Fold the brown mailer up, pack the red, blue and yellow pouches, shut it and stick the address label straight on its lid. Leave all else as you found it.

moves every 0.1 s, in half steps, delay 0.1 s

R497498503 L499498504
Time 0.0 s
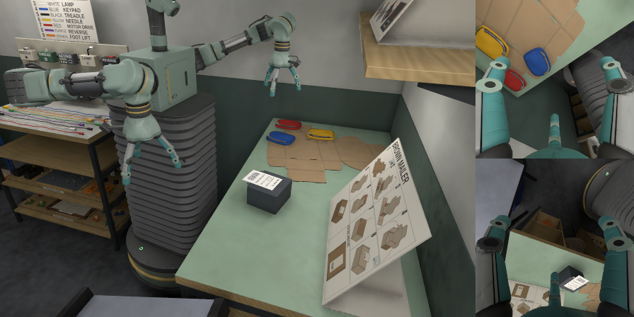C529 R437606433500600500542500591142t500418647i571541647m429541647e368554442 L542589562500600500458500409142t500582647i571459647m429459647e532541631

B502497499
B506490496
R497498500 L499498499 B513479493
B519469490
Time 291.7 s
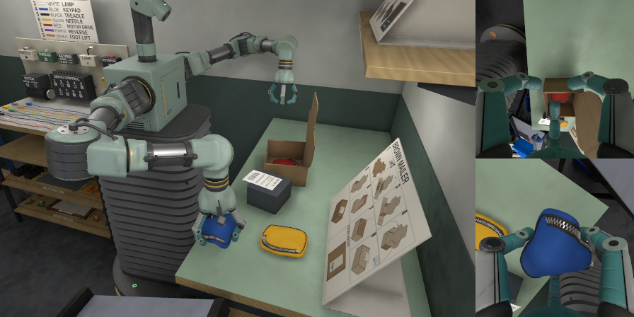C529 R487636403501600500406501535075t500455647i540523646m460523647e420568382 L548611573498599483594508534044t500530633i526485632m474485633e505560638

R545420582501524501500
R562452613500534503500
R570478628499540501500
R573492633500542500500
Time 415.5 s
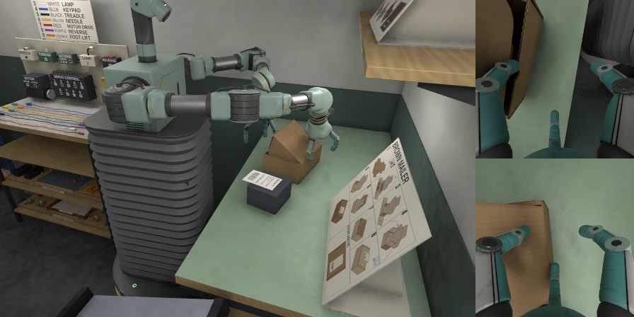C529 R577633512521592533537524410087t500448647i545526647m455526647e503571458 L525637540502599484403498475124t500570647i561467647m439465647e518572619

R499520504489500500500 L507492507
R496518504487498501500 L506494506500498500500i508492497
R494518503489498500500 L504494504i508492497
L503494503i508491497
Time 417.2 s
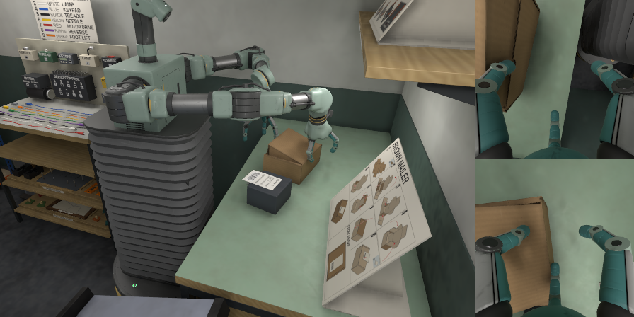C529 R577635512520594528537519409087t500448647i545526647m456526647e503571462 L524636543501599485404497473128t500570647i564461646m439465647e517571622

L484468507i497503501
Rm499499500 L492454503501498504500i497503501
L499446499504500504500
L501446499504500504500
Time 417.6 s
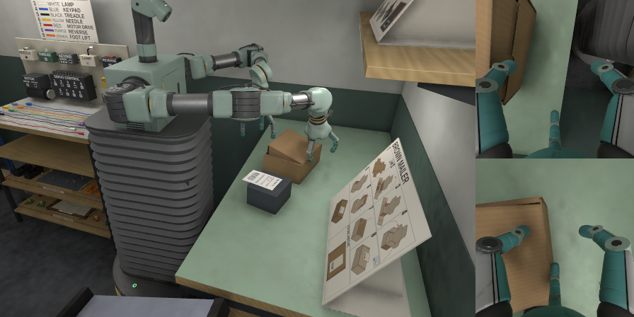C529 R577635512520594528537519409088t500447647i545526647m456526647e503571462 L522629545499599486404495472125t500570647i562464646m439465647e516568623

Rt500500499 L503460497
hold
Rt500501500
Rt500501500
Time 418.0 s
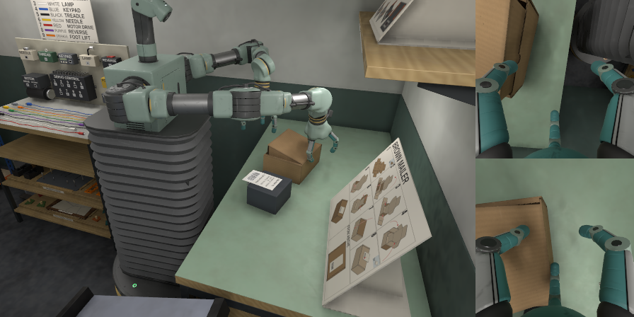C529 R577635513520594528537519409088t500447646i545526647m455526647e503571462 L522624545498599487404494472125t500570647i562464646m439465647e516565622

hold
Rt500501500 L500498497
Rm499499499 L516498487
L534502475
Rt500502501 L544506468
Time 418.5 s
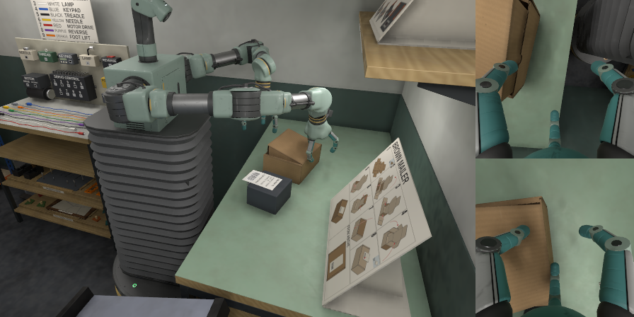C529 R577635513520594527537519409087t500448646i545526647m455526646e503571462 L524624544498599487404494472125t500570647i562464646m439465647e516564622

L543514469
L530522479
Rt500502500m498499501 L514532489
L500536497
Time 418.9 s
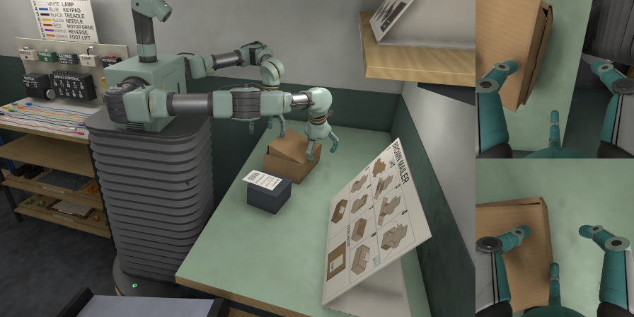C529 R577635513520594528537519409087t500448647i545526647m456526646e503571462 L531627539498599487404494472125t500570647i562464646m439465647e519566616

L493536501
Rt500500499 L492532503i499500500
Rt500499500 L493526501
L494522500
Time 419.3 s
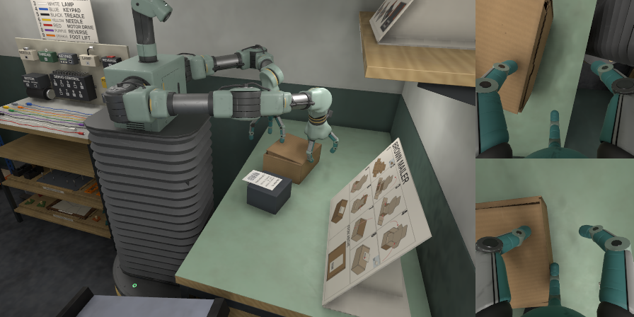C529 R577636512520594527537518409087t500449646i545526647m455526647e503571462 L530634539498599486404495472125t500570647i562464646m439465647e520570616

Rm499500500 L497520500i498501501
L497514500
hold
hold
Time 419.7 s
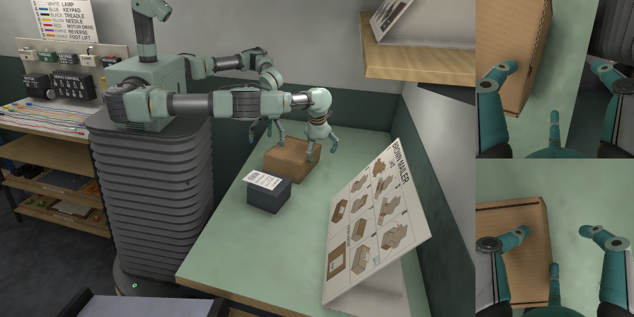C529 R577636512520594527537518409087t500448647i545526647m455526647e503571462 L530637540498599486404495472125t500570647i562464646m439465647e520572617

hold
R496480499t500504500i496498500m503498500 L497472497t500496500i495503500m504502500
R496464499t500512500i490494500m510494500 L501446501501498501500t500488500i489506500m510506500
R494448500t500512500i490494500m510494500 L520426511500494500500i490506500m510506500
R492446503501500499500t500512500i490494500m511494500 L544428527499488499500t500492500i489506500m510506500
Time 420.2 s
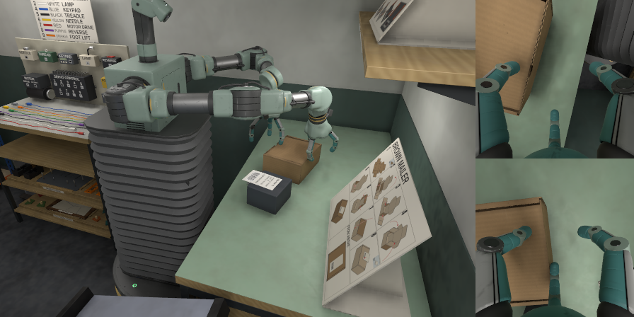C529 R577632513521594527537518409074t500456647i539522647m460523647e503568462 L531632540498599487404494471110t500562647i555469647m445468647e519568617

R487448513507502499500t500512500i489494500m511494500 L573444546497480497500t500496500i489506500m510506500
R482452524513502496500t500506500i495497500m510495500 L596460560497474497500t500497500i489506500m510506500
R474460537518500496500t500505500i495497500m505498500 L609470567497470497500t500495500i489506498m510506499
R467468547523500494500t500504499i496498499m504498499 L614472570497468494500t500492500i490506494m510506495
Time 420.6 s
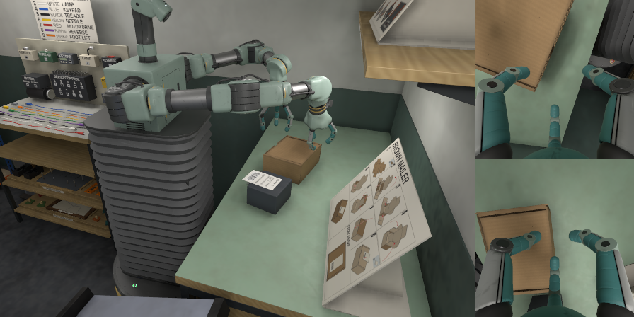C529 R576625515522593530536521409050t500468647i529517647m471517647e502565460 L541624546500599485408495462090t500557647i544475647m456474647e517564621

R464472549525500494500t500512496i486492495m512493495 L614472570497468494500t500491500i490506490m510506491
R462476552527500496500t500501500i499499500m501499500 L613472571497468494500t500491499i495503494m510506488
R463476551528500494500t500497501i502501501 L611474570497468494500t500488493i496502494m504502494
R462476552528500494500 L613474568497468494500t500488489i497502495m503502495
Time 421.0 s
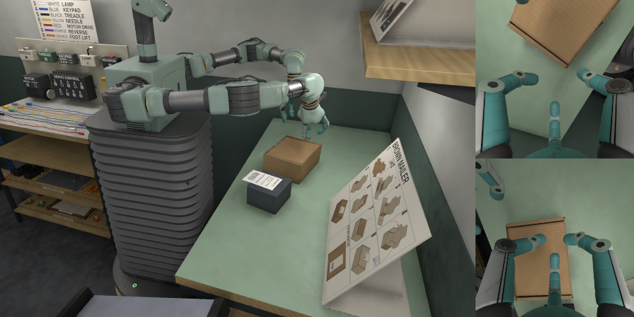C529 R570620525525586544537533413035t500474645i522513645m478513645e501565452 L564619560506598483417495444061t500545646i531482638m470483636e515563624

R463476551527502493500 L613474568497468494500t500490489i499501498m500500499
R464476549525502494500 L607474566497470494500t500490497i492505496m509505495
R474484534 L573480546499478496500t500502503i499500499m500500499
R484490518510500499500 L535488524t500501499
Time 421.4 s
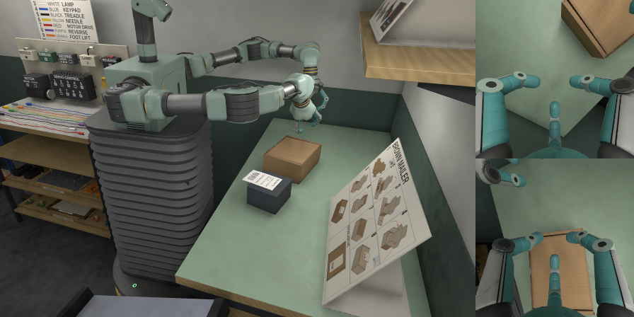C529 R564616534528578556538545419043t500470647i526515646m474515647e500568448 L584615572511598483429496430044t500531636i526485633m475486632e517562619

Lt500501496
Li502499500
L497496497
hold
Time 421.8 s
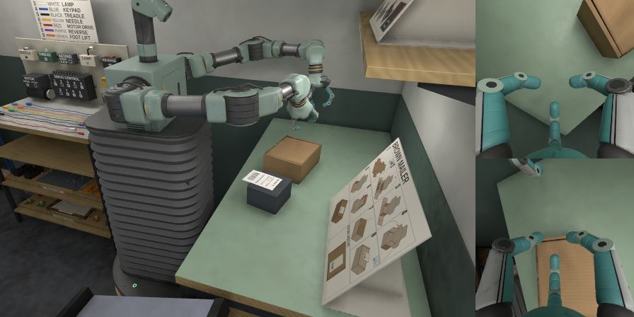C529 R563615536528576558538547420043t500470647i526515646m474515647e500568448 L586614574512598483431496427049t500533633i528484633m472484633e517561619

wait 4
R499496499
hold
hold
hold
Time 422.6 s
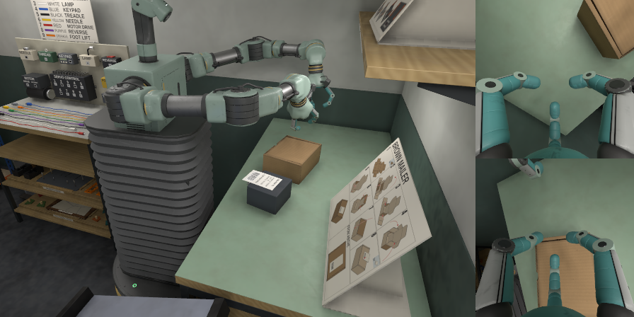C529 R564615535528576558538547420043t500470647i526515646m474515647e500568448 L587614574512598483431496427049t500533633i528484633m472484633e517561619

B499501500
B493505496
B481513490
B468522483
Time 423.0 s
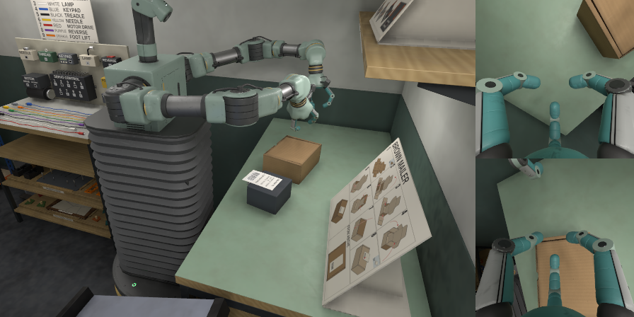C529 R562616536529576558537547420043t500470647i526515646m474515647e496568450 L586615573512598484430496428049t500533633i528484633m472484633e516561621

B459529478
B454532476
R496498504 B454532476
B460528478
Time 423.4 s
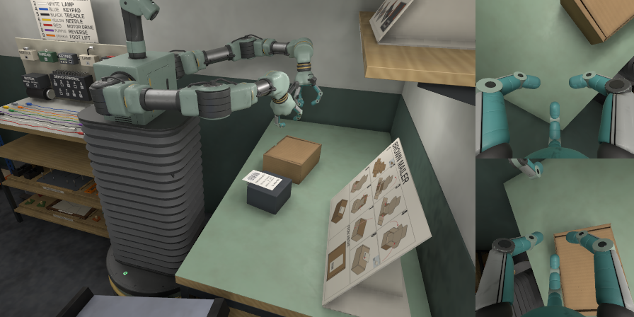C529 R548614543533576556533546418043t500470647i526515646m474515647e481568458 L573614580512598482426497433049t500533633i528484633m472484633e509561628

B471521483
B484512491
hold
hold
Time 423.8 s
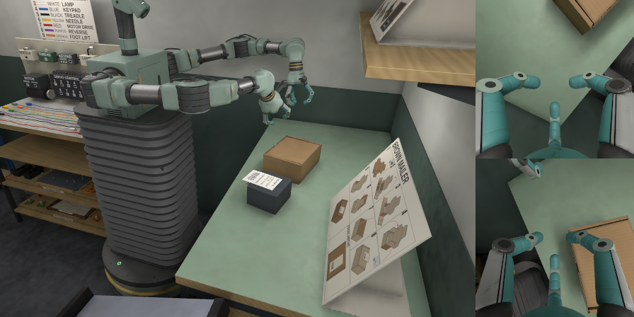C529 R540615547535576554529546416043t500470647i526515646m474515647e467569467 L567614583511598482424496436049t500533633i528484633m472484633e504562633

hold
hold
hold
hold
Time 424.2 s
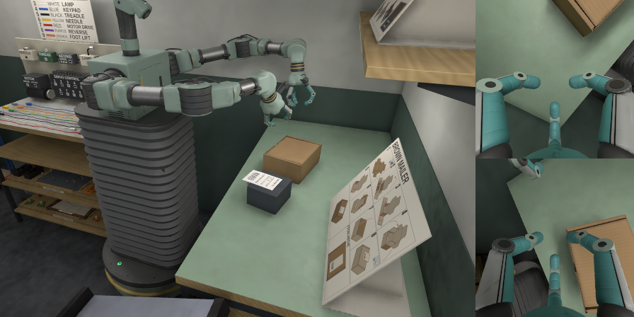C529 R541615546535576555529547417043t500470647i526515646m474515647e467568467 L568615582510598482424497436049t500533633i528484633m472484633e504561634

hold
hold
hold
hold
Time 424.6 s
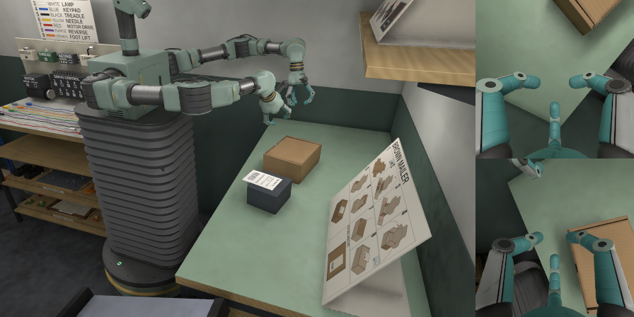C529 R540615547535576555529547416043t500470647i526515646m474515647e467568467 L567614582511598482424496436049t500533633i528484633m472484633e504561634

hold
hold
Re501496504
Re500472508
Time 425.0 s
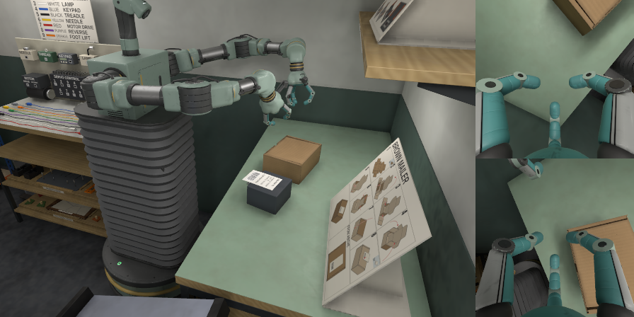C529 R540615547535576555529547416043t500470647i526515646m474515647e467568467 L567614582511598482424496436049t500533633i528484633m472484633e504561635

Re500452514
R496498499e499444518
Re498446521 L496496499
Re497446525
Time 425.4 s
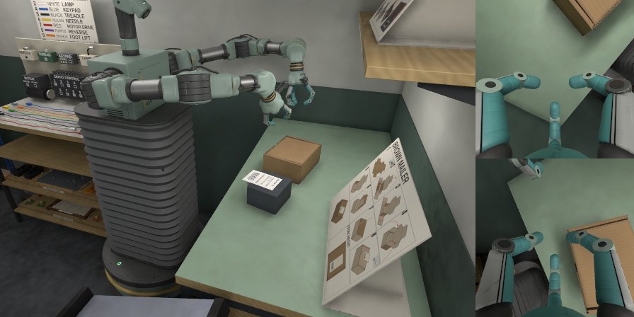C529 R540615547535576555529547416043t500470647i526515646m474515647e467561468 L567614582511598482424496436049t500533633i528484633m472484633e504561635

Re497448528
Re497454528
Re498458533
Re498464533
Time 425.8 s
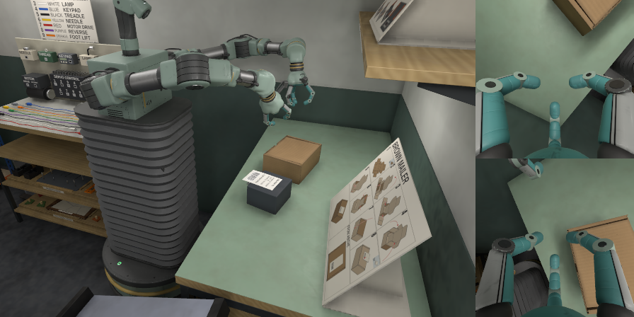C529 R540615547535576555529547417043t500470647i526515646m474515647e466551472 L567614582511598482424496436049t500533633i528484633m472484633e504561634

Re500468534
Re500472534
Re500474534
Re500476534
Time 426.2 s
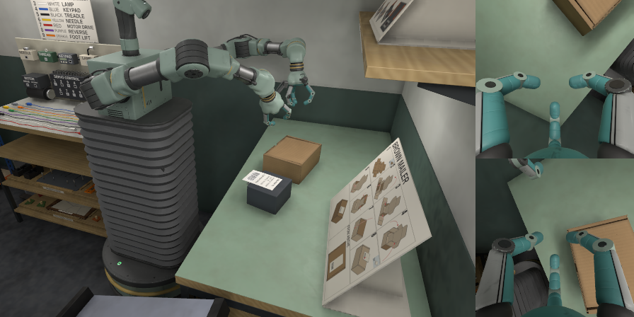C529 R540615547535576555529547416043t500470647i526515646m474515647e465544477 L567614582511598482424496436049t500533633i528484633m472484633e504561634

Re500478534
Re501482535
Re501484535
Re500486537
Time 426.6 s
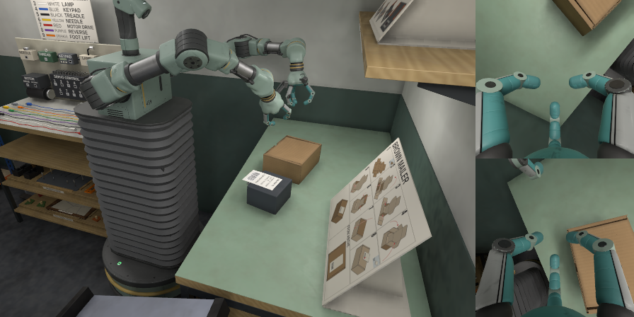C529 R540615547535576555529547416043t500470647i526515646m474515647e464537484 L567614582511598482424496436049t500533633i528484633m472484633e504561634

Re500486537
R493498496501504499500e498488527
R485496482507516496500e492486489
R473498467514528492500e483488449
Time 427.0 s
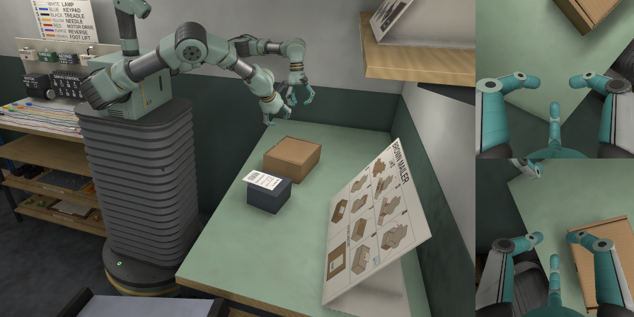C529 R540615546537575554527547416043t500470647i526515646m474515647e463533488 L567615582511598482424496436049t500533633i528484633m472484633e504562634

R466496455520536489500
R463496452521540487500
R463496455521540487500
R463496457520542489500
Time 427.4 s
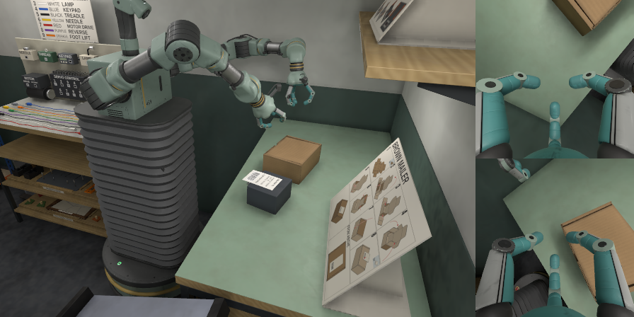C529 R536615539552567553514555417043t500470647i526515646m474515647e459532477 L567614582511598482424496436049t500533633i528484633m472484633e504561634

R465496456520542489500
R465496456520542489500
R465498453521540487500
R465498453520540486500
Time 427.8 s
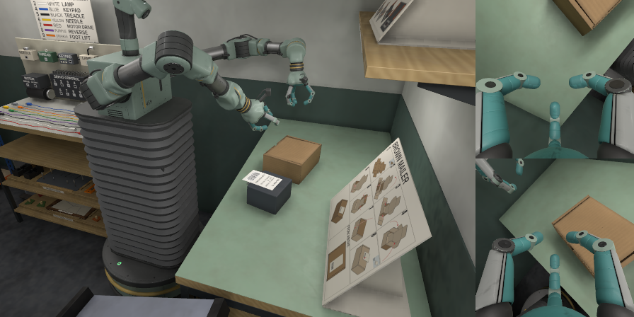C529 R530614532568557546498564423043t500470647i526515646m474515647e456537462 L567614582511598482424496436049t500533633i528484633m472484633e504562634

R465500453520540486500
R465500456520542486500
R465502456521542487500
R465502456521542487500
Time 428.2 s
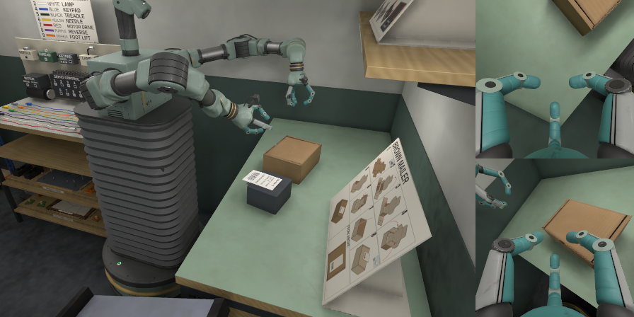C529 R525615524582547534485573434043t500470647i526515646m474515647e453547451 L567614582511598482424496436049t500533633i528484633m472484633e504562634

R465506453521540487500
R465508453520540486500
R465510450520542486500
R465512453520542486500
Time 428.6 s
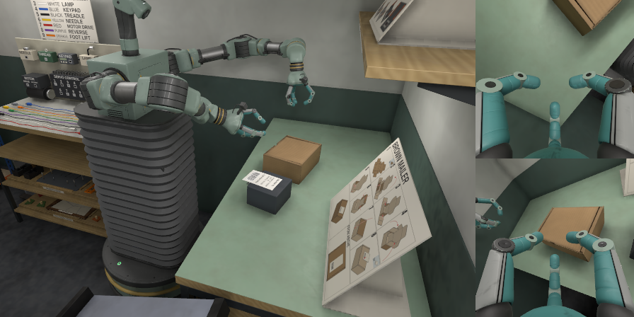C529 R520616515591537518477582448043t500470647i526515646m474515647e453559445 L567614582511598482424496436049t500533633i528484633m472484633e504562634

R463516452518542487500
R463518452518542487500
R462520450520542486500
R463522449520542486500
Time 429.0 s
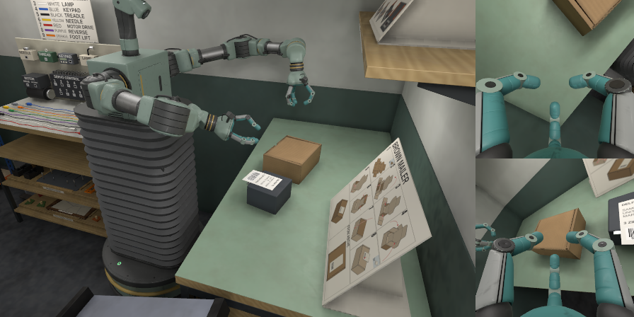C529 R514619507595530499472589465043t500470647i526515646m474515647e453574442 L567614582511598482424496436049t500533633i528484633m472484633e504562634

R462526448520542486500
R462528448518542487500
R459528448520542486500
R461528449520542486500
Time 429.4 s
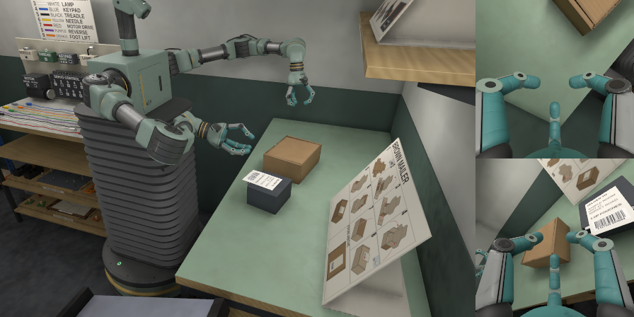C529 R507624496594524476472595485043t500470647i526515646m474515647e448599441 L567614582511598482424496436049t500533633i528484633m472484633e504562634

R462528448520542486500
R463530446518542487500
R463530446518542487500
R465528450518538487500e433606524
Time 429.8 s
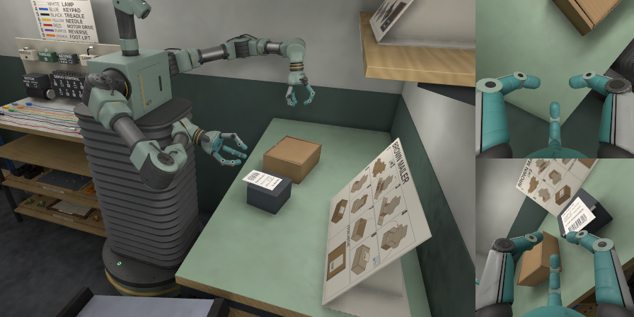C529 R502629488588521458477597501043t500470647i526515646m474515647e441615443 L567614582511598482424496436049t500533633i528484633m472484633e504562634

R475518466513526490500
hold
R494500494501504499500
R497498500
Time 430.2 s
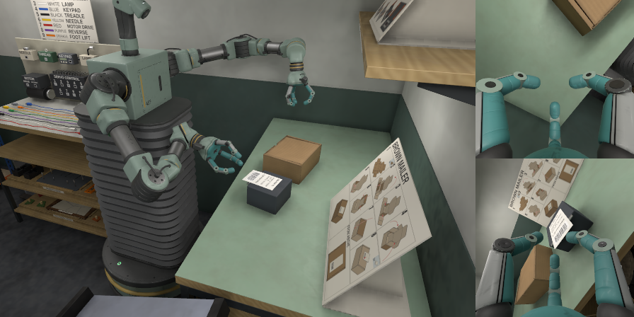C529 R498632482583521448483598511043t500470647i526515646m474515647e432629446 L567614582511598482424496436049t500533633i528484633m472484633e504562634

hold
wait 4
R499496501
hold
hold
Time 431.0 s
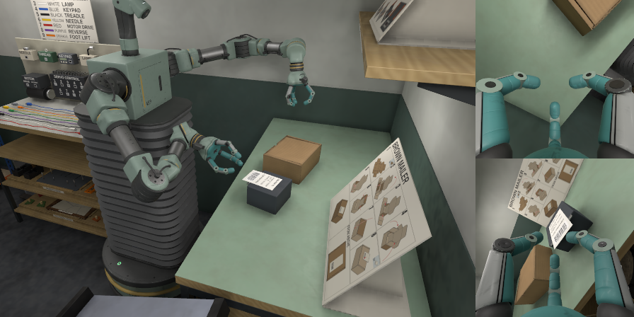C529 R498632482582521447482598511043t500470647i526515646m474515647e432630446 L567614582511598482424496436049t500533633i528484633m472484633e504562634

hold
R511518494499500496500t500505500i496498500m504498500
R523536489496500493500e507482490
R533550485493500490500t500505500i496498500m504498500
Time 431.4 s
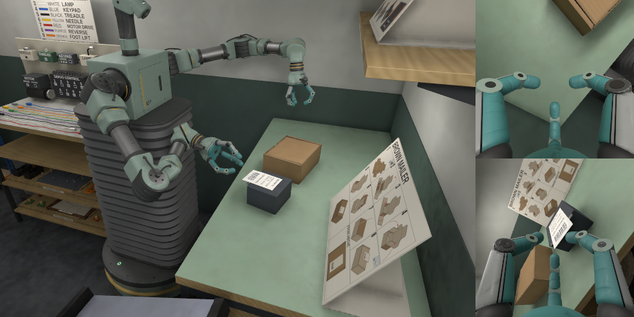C529 R500634481583519447484598510037t500474647i523513646m477513647e433628445 L567614582511598482424496436049t500533633i528484633m472484633e504562634

R534548483494500491500t500504499i495497498m505497498
R534532483496500493500t500512495i485491493m515491493
R530514482t500503499i496498499m504498499
R528502480t500497501i503502502m497502502
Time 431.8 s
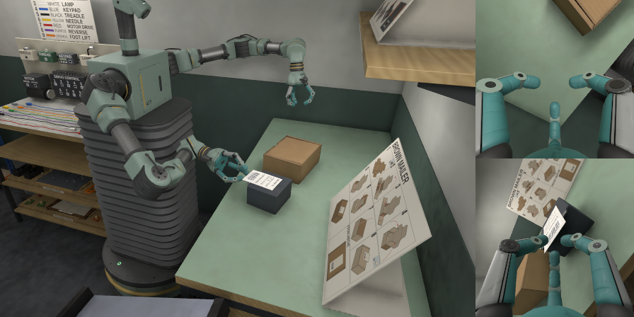C529 R506641479583513446489599507016t500483644i513507643m487508643e435625444 L567614582511598482424496436049t500533633i528484633m472484633e504562634

R526496480t500493503
R517496486i505503502m495503502
hold
hold
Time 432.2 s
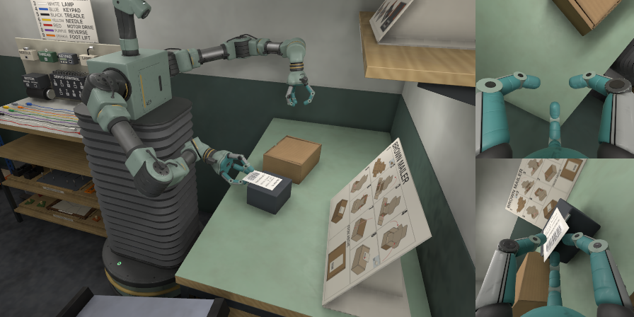C529 R510641476583514446489599507031t500476646i520512646m480512646e436622443 L567614582511598482424496436049t500533633i528484633m472484633e504562634

hold
R499496499t500504500i497498500m503498500
R501494499t500505500m504498500
Rt500505500i496498500m504498500
Rt500505500i496498500m504498500
Rt500505500i496498500m504498500
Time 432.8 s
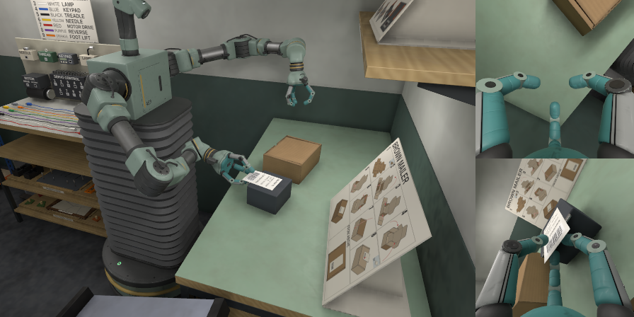C529 R510641476583514446489599507024t500481647i518510646m483510646e436622443 L567614582511598482424496436049t500533633i528484633m472484633e504562634

Rt500505500i496498500m504497500
Rt500505500i496498500m504497500
Rt500505500i496498500m504497500
Rt500505500i496498500m504498500
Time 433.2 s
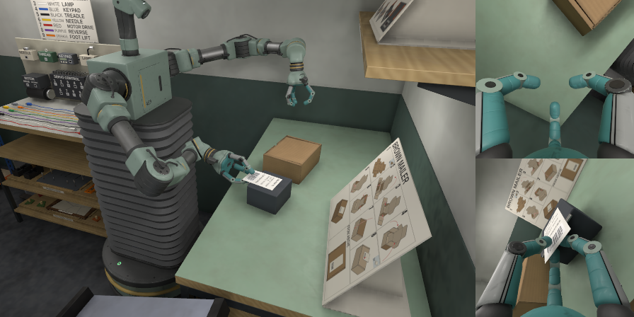C529 R510641476583514446489599507013t500487647i513508646m487507647e437622443 L567614582511598482424496436049t500533633i528484633m472484633e504562634

Rt500505500i496497500m505498500
Rt500505500i496497500m505498500
Rt500500499i496497500m501499500
Rt500500499i495497499
